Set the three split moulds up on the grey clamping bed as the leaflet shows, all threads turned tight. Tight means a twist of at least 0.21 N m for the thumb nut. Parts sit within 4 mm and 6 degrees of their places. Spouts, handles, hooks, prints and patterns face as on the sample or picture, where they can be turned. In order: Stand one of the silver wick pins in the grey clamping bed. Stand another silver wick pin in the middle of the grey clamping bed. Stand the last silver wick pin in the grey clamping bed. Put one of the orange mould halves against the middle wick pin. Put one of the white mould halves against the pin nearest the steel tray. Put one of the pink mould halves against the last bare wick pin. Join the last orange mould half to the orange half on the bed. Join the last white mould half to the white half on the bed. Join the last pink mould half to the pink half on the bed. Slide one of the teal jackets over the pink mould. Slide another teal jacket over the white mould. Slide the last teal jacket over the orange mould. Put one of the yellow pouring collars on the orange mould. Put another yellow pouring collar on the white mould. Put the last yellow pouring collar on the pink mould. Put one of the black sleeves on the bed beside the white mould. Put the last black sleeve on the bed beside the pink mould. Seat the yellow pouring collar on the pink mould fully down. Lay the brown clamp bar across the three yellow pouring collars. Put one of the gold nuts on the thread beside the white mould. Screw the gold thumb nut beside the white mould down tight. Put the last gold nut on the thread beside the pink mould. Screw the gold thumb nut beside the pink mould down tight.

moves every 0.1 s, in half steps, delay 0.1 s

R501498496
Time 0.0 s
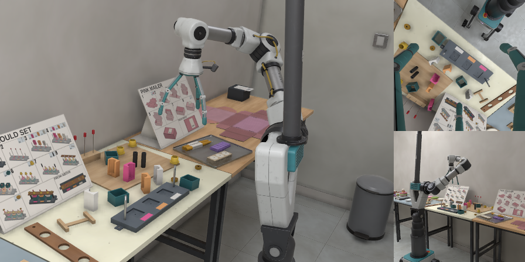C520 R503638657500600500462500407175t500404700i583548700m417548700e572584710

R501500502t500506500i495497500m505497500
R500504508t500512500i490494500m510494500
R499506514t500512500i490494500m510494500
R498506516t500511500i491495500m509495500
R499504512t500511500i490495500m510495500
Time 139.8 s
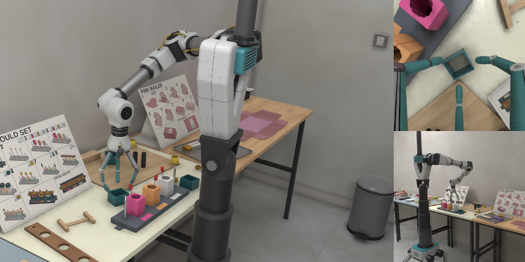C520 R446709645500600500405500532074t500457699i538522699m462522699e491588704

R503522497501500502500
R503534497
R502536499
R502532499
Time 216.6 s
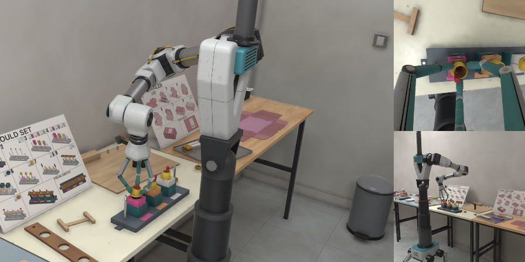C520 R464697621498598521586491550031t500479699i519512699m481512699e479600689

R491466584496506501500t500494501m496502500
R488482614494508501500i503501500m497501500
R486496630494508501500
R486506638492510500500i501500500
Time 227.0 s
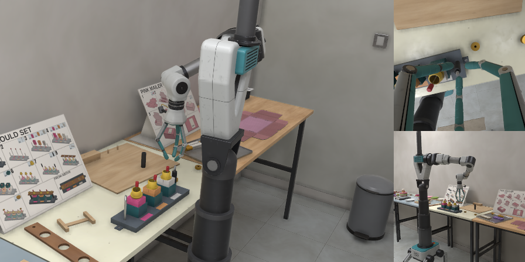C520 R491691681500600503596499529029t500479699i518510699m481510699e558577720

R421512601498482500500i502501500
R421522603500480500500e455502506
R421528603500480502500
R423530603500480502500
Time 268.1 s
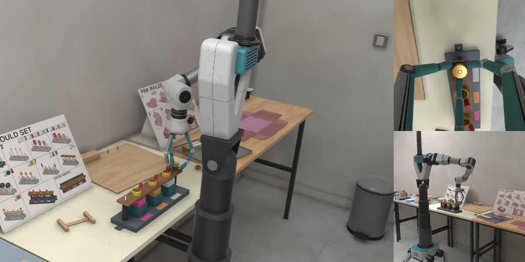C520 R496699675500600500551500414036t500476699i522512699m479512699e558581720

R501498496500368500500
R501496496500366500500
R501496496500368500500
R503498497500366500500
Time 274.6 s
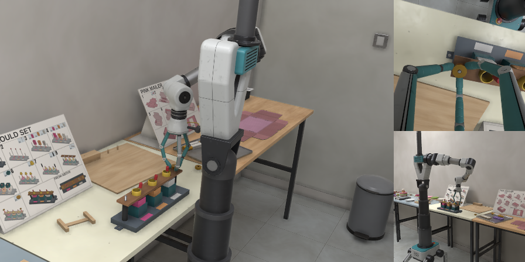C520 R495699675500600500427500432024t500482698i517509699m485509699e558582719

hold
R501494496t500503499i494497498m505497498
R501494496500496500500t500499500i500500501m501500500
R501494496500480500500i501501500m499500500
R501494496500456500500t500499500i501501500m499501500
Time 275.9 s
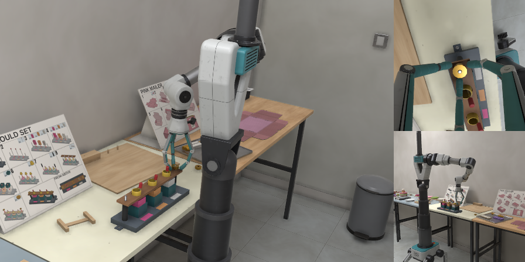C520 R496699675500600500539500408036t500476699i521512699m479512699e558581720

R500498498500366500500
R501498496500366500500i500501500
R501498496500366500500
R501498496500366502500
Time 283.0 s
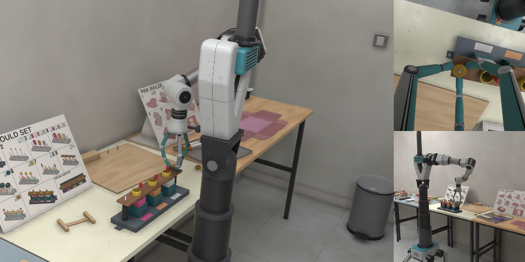C520 R495699675500600500430500429026t500481700i518510700m484509699e558582719

R501498496500406500500t500497500i503501500m498502500
R502498499502388500500t500497500m497502500
R502498499502376500500t500496500i502501500m497502500e502492500
R502498499500370500500i501501500m497502500
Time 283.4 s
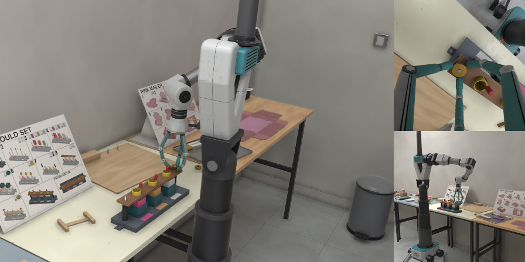C520 R495699675500600500472500404032t500477700i520511699m481511699e558581719

R500498498500366500500i501501500
R501498496500366500500
R501498496500366500500
R501498496500366500500e500494500
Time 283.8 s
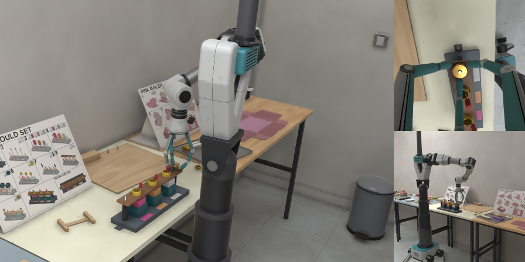C520 R496699676500600500548500412037t500475700i522512699m479513699e558581720

R501498496500366500500
R499498498500366500500
R501498496500366500500
R500498498500366500500
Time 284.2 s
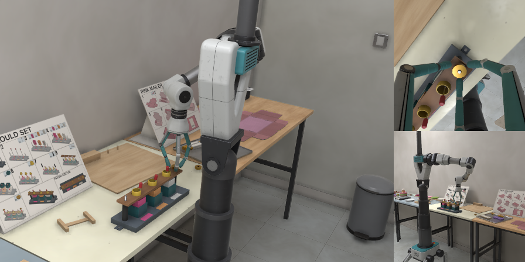C520 R496699675500600500596500473037t500475700i522512699m479513699e557580720

R501496496500364502500e504488501
R500496498500364502500
R501498496500366500500
R503498497500366500500
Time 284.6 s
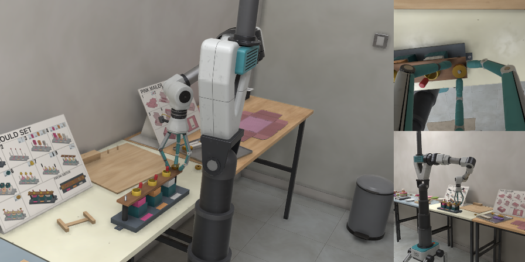C520 R495699675500600500586500550037t500475700i522512699m479513699e556579720

R503498497500366500500
R500498498500366500500
R500498498500366500500
R500498498500366500500e500490502
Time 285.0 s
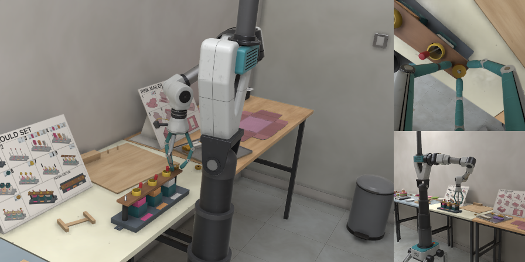C520 R496699675500600500525500597037t500475700i522512699m479513699e556579720

R501498496500366500500
R501498496500366500500
R501498496500366500500
R501498496500366500500
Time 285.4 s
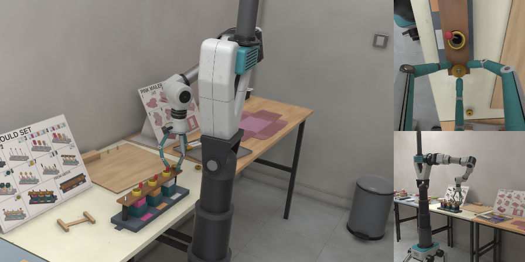C520 R495699675500600500448500585037t500475700i522512699m479513699e554578720

R500498498500368500500
R500498498500386500500e502494500
R500498498500410500500
R501496496500446500500
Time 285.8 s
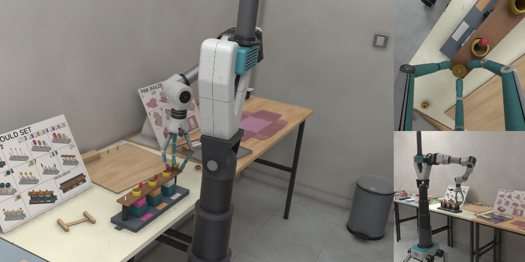C520 R496699675500600500403500525037t500475700i522512699m479513699e554578720

R501496496500474500500
hold
hold
hold
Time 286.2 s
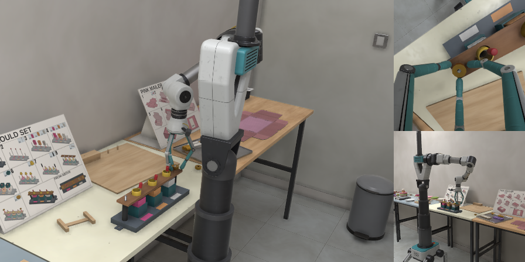C520 R496699675500600500400500501037t500475700i522512699m479513699e554577721

hold
R501500496t500503500i498499500m501499500
R501502496t500505500i496498500m503498500
Rt500505500
Rt500505500i496498500m503498500
Rt500501500i497498501m503498501
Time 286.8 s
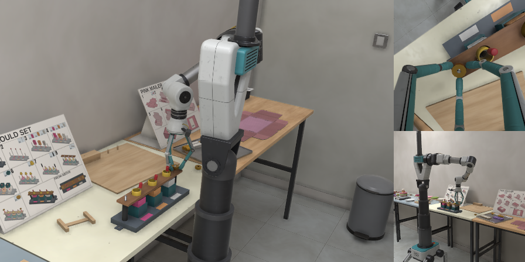C520 R495699675500600500400500501030t500479700i519510699m481511699e553577721

R500498498500504500500m503498501
R500498498500520500500t500504499i496498499m503498499
R500500498500544500500t500510497i490495496m509495496
R501500496500572500500t500516495i483492493m515492494
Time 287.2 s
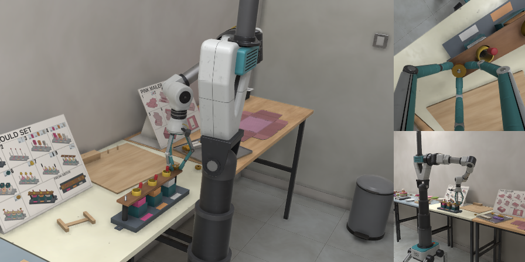C520 R495699675500600500400500504026t500479700i517509700m483509700e554577721

R501498496502594500500i483492493
R501498496502612500500i484491494m513492495e508498500
R499498498502624500500
R499498498500632500500t500513496
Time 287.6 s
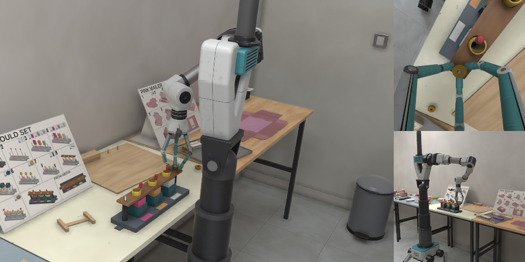C520 R496699675500600500414500551023t500482699i516509699m485509699e554578720

R499498498500634500500
R500496498500634502500
R499496498500634500500
R499496498502636500500
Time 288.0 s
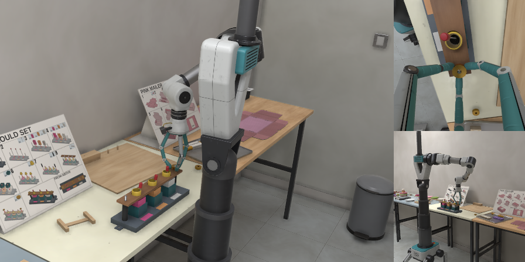C520 R496699675501600500476500597023t500482699i515509699m484508699e555579720

R499498498502636500500e508496502
R500498498502634500500i485490494m515493495
R500496498500634500500
R500496498500634500500
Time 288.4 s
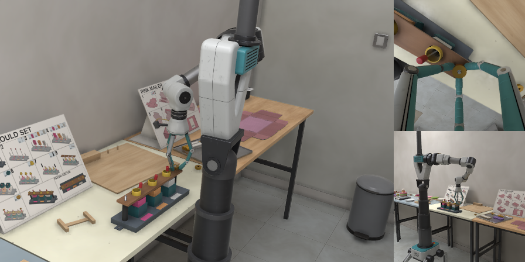C520 R496700675500600500553500585023t500482699i515509699m484509699e555579720

R500496498500636500500
R500498498502634500500
R500496498502634500500
R500496498500634500500t500512496i485489493
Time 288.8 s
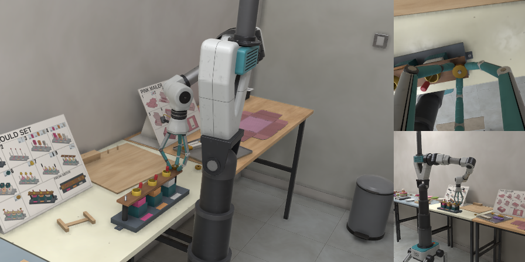C520 R496700675500600500598500522023t500482699i515509699m484509699e556580720

R500496498500636500500e506496499
R500496498500636500500
R500496498500634500500
R500496498500634500500
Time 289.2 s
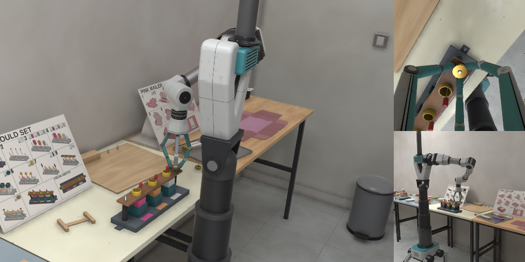C520 R495700675500600500584500445023t500483699i516509699m485510699e557580720

R502496499500634500500t500511497i483489493m513491495
R503496497500634500500
R501496496500634498500
R501496496500634498500
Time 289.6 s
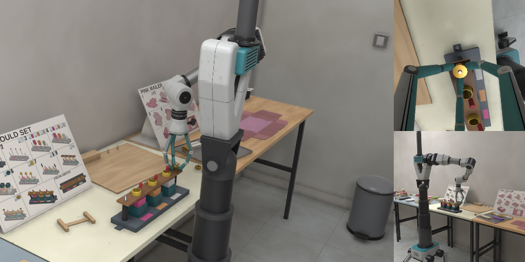C520 R495700675499600500519500402023t500482699i516509699m485510699e558581720

R501496496500632500500e504496499
R501496496502614500500
R501496496500590500500
R501496496500554500500
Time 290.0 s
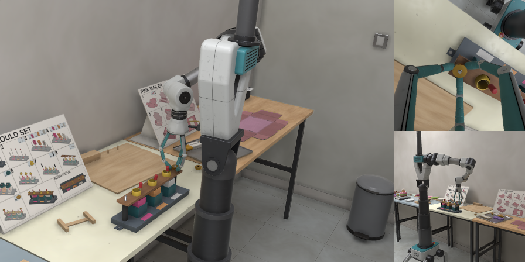C520 R496700675500600500446500416023t500482699i517509699m485510699e558581719

R501496496500526500500
R501496496t500512496i482491493m512492495
hold
hold
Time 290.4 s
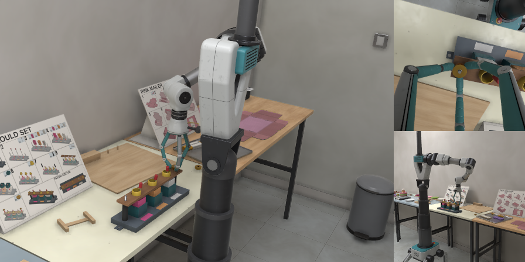C520 R496700675500600500427500431023t500482699i517509699m485509699e558582719

R501494496t500506498i491495497m506496498
R501494496500498500500t500499500i500499500m501500500
R501494496500480500500i501500500m499501500
R500494498500456500500t500499500i502501500m499501500
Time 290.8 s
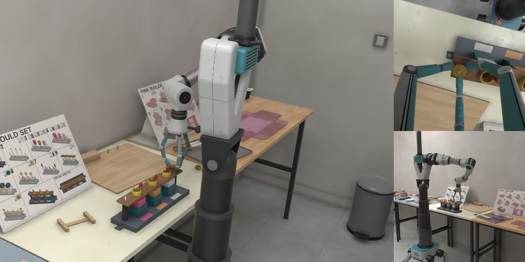C520 R495699675500600500428500431026t500480699i517509699m484510699e558582719

R500496498500428500500t500498500i502501500m499501500
R500498498500406500500t500497500i502501500m498501500
R501498496500388500500t500497500i503501500m497502500
R503498497500376500500t500498500
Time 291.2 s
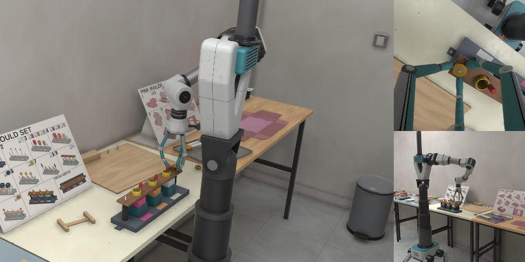C520 R495699675500600500464500407031t500478699i520511699m482511699e558582719

R503498497500368500500i501501500e502492500
R503498497500366500500t500499500m498501500
R500498498500366500500t500499500i500501500
R499498496500366500500t500499500
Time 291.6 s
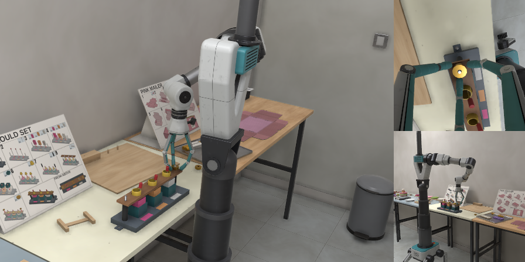C520 R496699675500600500539500408035t500476699i521512699m479513699e558581720

R501498496500366500500i501501500
R501498496500366502500t500499500
R500498498500366502500e502490500
R500498498500366502500
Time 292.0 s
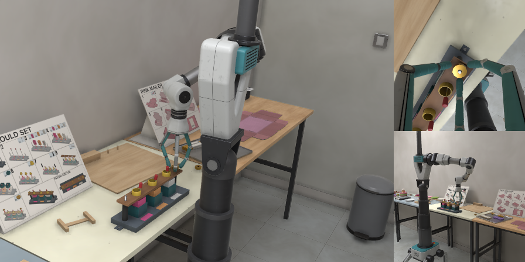C520 R495699675500600500593500463037t500475699i522513699m479513699e557581720

R500496498500364500500
R501496496500364500500
R503498497502366500500
R501498496500366500500
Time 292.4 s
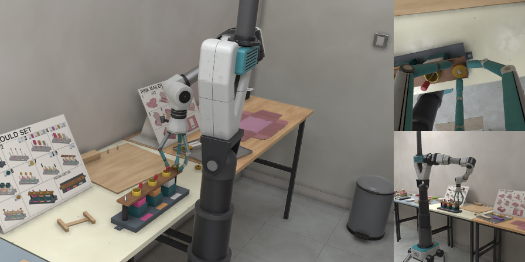C520 R495699675500600499591500542038t500475699i522513699m479513699e556580720

R500498498500366500500e500490502
R500498498500366500500
R500498498500366500500
R503498497500366500500
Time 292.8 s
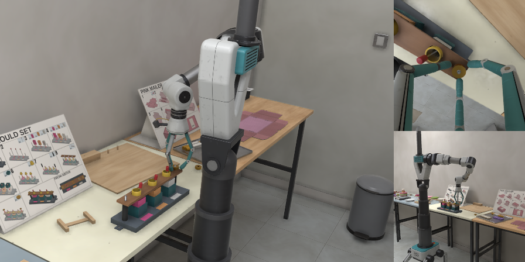C520 R495699676500600500534500594038t500475699i522513699m479513699e555579720

R501498496500366500500
R501498496500366500500
R500498498500366500500e502494500
R500496498500366500500
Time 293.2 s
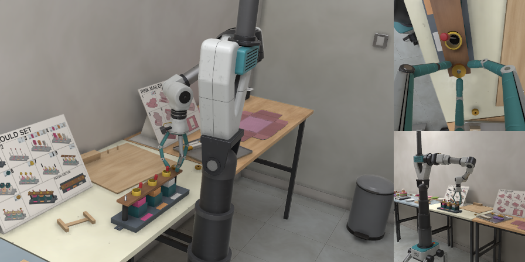C520 R496699675500600500457500590038t500475699i522513699m479513699e555579720

R501498496500366500500
R501498496500368500500
R501498496500386500500e502494500
R500498498500410500500
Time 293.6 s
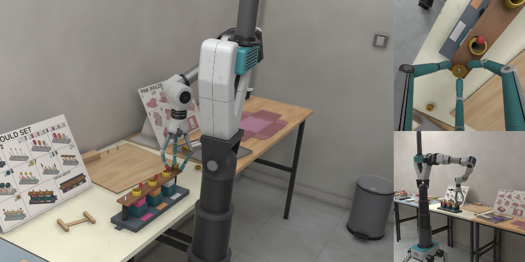C520 R496699675500600500405500533038t500475699i522513699m479513699e554578720

R501496496500446500500
R501498496500474500500
hold
hold
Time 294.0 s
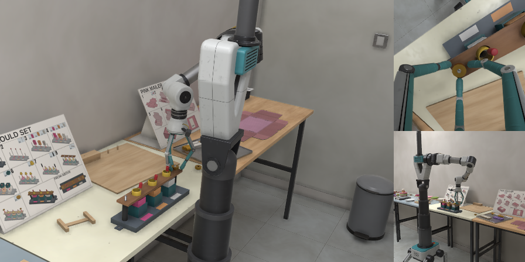C520 R495699675500600500400500501038t500475699i522513699m479513699e554577721

hold
R500500498t500504500i496498500m503497500
R500502498
Rt500504500i496498500m504498500
Rt500504500i496498500m504498500
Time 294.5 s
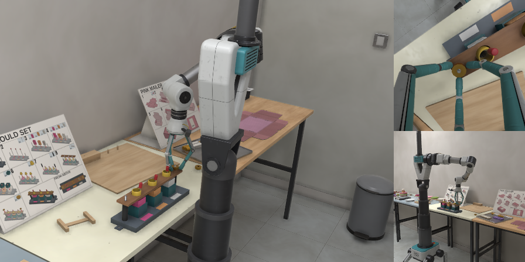C520 R495700675500600500400500501031t500478699i519511699m481510699e554577721

Rt500504500
R501498496500502500500t500502499i497498499m503498499
R501498496500520500500t500508497i490494496m510494496
R501498496500544500500t500514495i482489493m517490493
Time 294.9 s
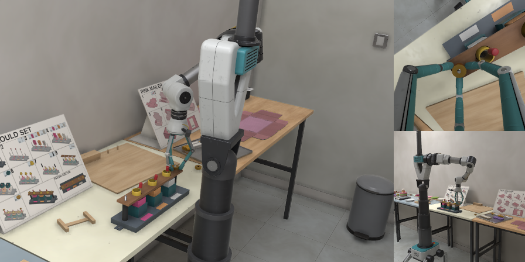C520 R495700675500600500400500502026t500480699i517510699m484509699e554577721

R501498496500574500500t500515495i481489492m518489493
R501496496500594500500
R501496496500612500500e508496500
R501496496500624500500t500509498i488493496m511494496
